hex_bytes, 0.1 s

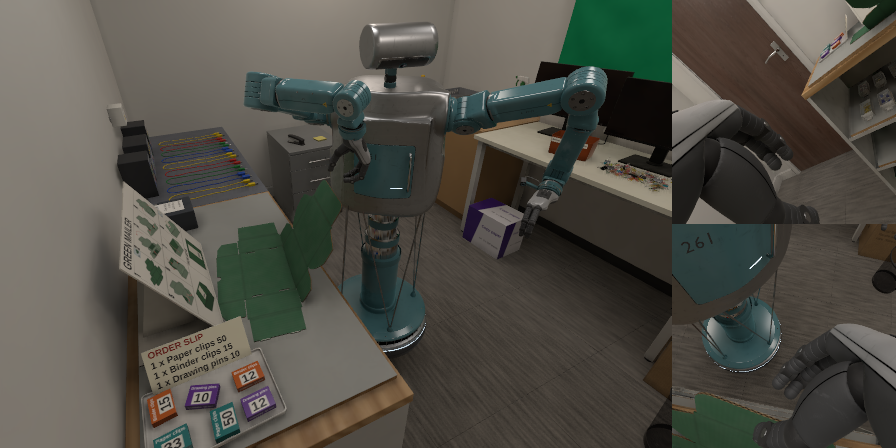R 5 394 885, -58 77 26, 81 57 14, 36, tips 15 22 125, 21 72 126, 4 72 125. L 564 601 893, -26 91 -32, 56 42 72, 50, tips 15 -14 125, 21 -79 126, 4 -79 125. Base. Camera 1493, -1 54 84, 100 1 0

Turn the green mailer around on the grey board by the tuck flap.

7CE823892800800800B1780080F7F38007F07F380081880080080080080080080079B800800800800800800800800800800800800
